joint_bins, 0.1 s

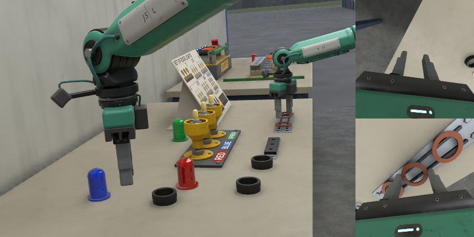R joints 88 97 -100 104 -93 78 -142, 407 -624 36, 0 0 -100, -52 -86 0, 57. L joints -43 134 29 94 121 -68 45, 603 404 182, 0 1 -100, 36 -93 -1, 34. Torso joints 586. Base. Camera 297 1076 442, 29 -93 -23, -96 -28 -8

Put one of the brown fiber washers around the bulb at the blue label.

130 124 134 131 129 136 135 127 128 128 128 128 128 128 128 79 128 128 128 128
